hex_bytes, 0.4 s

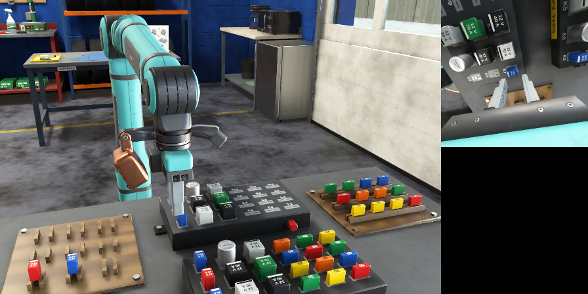R -86 379 684, 0 100 0, 30 0 -95, 32. Camera 460, 0 36 93, 100 0 0

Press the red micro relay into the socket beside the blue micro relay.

365924812800800800B66
